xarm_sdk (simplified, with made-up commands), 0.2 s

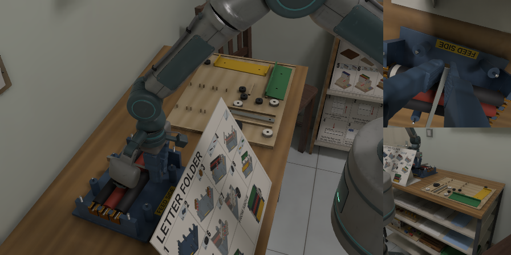R 618 173 79, 0 -1 -100, 4 100 -1, 8. Base. Camera 274 759 816, 29 -70 -65, -93 -36 -3
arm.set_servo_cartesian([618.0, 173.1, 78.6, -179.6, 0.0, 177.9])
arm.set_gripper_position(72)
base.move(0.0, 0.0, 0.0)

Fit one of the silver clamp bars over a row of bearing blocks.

arm.set_servo_cartesian([618.1, 169.1, 96.0, -179.7, 0.0, 177.8])
arm.set_gripper_position(2)
